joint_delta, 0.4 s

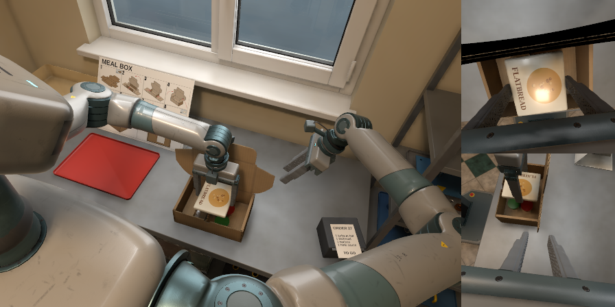R joints 70 49 -77 89 102 -72 -58, 636 -231 220, -4 48 -87, 100 4 -3, 40. L joints 72 12 -98 92 71 -80 86, 550 -32 103, 0 0 -100, 5 -100 0, 108. Torso joints 856. Base. Camera -12 -248 968, 65 20 -73, 35 -94 5

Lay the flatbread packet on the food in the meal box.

R500500500499500500499500 L488495489484490516495496 B500500500
